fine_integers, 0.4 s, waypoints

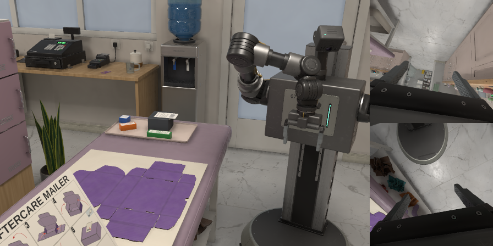R 314 25 179, 0 0 -100, 0 100 0, 110. L 539 486 248, 76 11 -64, -14 99 0, 110. Base. Camera 1617 288 736, -81 -47 -36, -51 86 1
31361,2523,17931,4,31380,-4,11000,53930,48643,24849,-1582,22554,770,11000,0,0,0

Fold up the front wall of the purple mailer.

31574,2603,17837,12,31425,-4,11000,54183,48674,24670,-1608,22640,673,11000,9721,-1,-2
